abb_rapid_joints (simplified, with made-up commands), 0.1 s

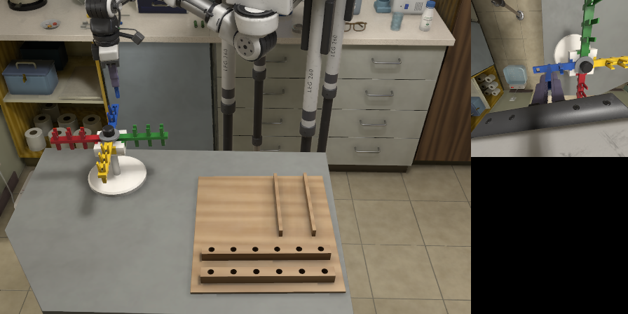R joints 98 107 -73 109 -68 100 -112, 576 -279 271, 0 1 -100, 80 60 0, 8. Torso joints 676. Base. Camera 1532 569 1030, -69 -34 -64, -44 90 0
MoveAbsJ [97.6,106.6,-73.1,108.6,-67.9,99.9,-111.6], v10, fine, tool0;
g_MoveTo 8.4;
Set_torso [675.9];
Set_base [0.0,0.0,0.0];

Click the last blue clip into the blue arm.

MoveAbsJ [101.6,105.0,-75.3,108.6,-70.5,99.1,-111.7], v300, fine, tool0;
g_MoveTo 5.2;
Set_base [-0.1,0.1,0.0];
